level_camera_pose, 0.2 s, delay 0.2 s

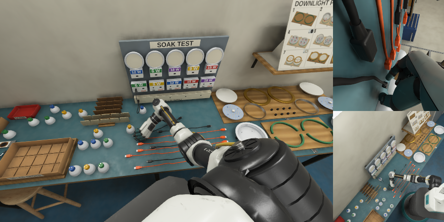R -178 707 410, -83 56 9, -11 0 -99, 15, tips 14 26 125, 15 68 125, 7 43 74, -10 40 66, -21 39 60. Base. Head -36 50. Camera 717, 0 77 64, 100 0 0
R456677353417556509489500401015t500500500i500500500m500500500r500500500l500500500 B500500500 E500500

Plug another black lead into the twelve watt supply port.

R456677353418556509489500401004t501509500i501493501
